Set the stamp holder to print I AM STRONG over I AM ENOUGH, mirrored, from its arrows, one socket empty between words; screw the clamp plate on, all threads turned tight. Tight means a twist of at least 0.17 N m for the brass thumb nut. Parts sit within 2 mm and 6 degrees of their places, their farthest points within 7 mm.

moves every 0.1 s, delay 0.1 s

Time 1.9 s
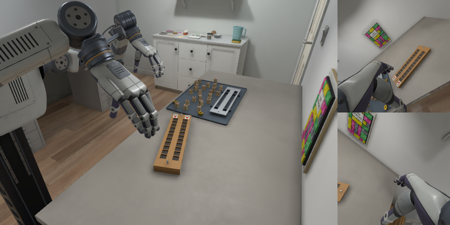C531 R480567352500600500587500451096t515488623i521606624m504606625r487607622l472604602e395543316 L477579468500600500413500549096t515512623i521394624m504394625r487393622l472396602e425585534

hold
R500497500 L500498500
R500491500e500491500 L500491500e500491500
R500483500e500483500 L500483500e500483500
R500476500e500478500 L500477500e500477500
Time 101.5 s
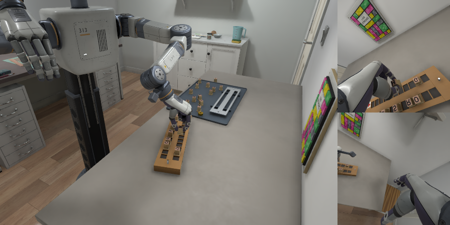C531 R423545378500600500573500431096t515488623i521606624m504606625r487607622l472604602e332536389 L511618413500600501401500515004t515466624i515438625m507455563r490457556l478458551e511550493

L491513458499505500500
L495521472e476520479
L499525487e485526491
L501524496e492525500
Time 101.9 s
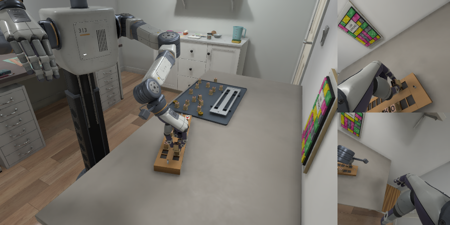C531 R423545378500600500573500431096t515488623i521606624m504606625r487607622l472604602e332536389 L508626399500600500402499519004t515466624i515438625m507455563r490457556l478458551e500557484

L501518500e496519502
L501511501e498512502
Le500506502
hold
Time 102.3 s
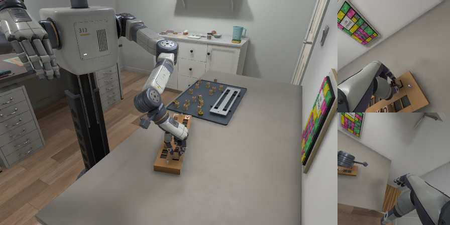C531 R423545378500600500573500431096t515488623i521606624m504606625r487607622l472604602e332536389 L508631399500600500402500519004t515466624i515438625m507455563r490457556l478458551e499563484

hold
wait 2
L500501499500501500500
L499501499500502500500
L499502499e499507502
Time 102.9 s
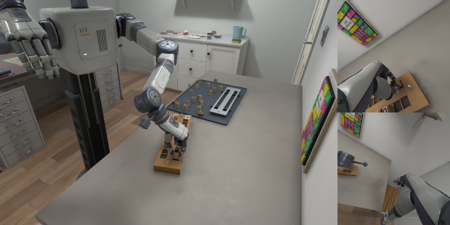C531 R423545378500600500573500431096t515488623i521606624m504606625r487607622l472604602e332536389 L508631399500600500402500520004t515466624i515438625m507455563r490457556l478458551e499563484

L500503499e498510502
L500505500e498508501
L500505500
L500505500
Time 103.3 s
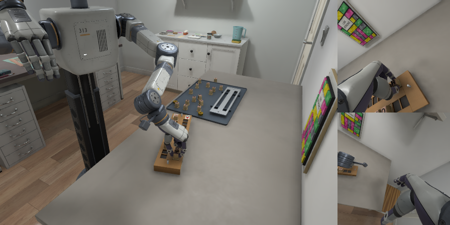C531 R423545378500600500573500431096t515488623i521606624m504606625r487607622l472604602e332536389 L508633399500600500402500521004t515466624i515438625m507455563r490457556l478458551e498567485

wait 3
L500501500t501486495i502514495
Lt500494498i501506498
Lt500501500i500499500
Lt500503500i500497500
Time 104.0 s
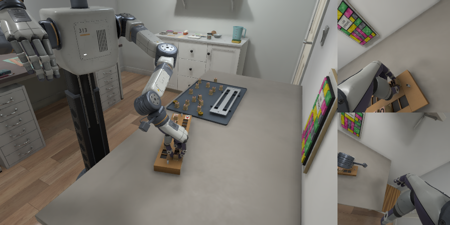C531 R423545378500600500573500431096t515488623i521606624m504606625r487607622l472604602e332536389 L508634399500600500402500521006t515467624i515437625m507455563r490457556l478458551e498567485

Lt500504500i500496500
Lt500507500i500495500m500500502r500501502l500501501
Li500497500m500502507r500502506l501502505
Lm500501509r500501505l500501503
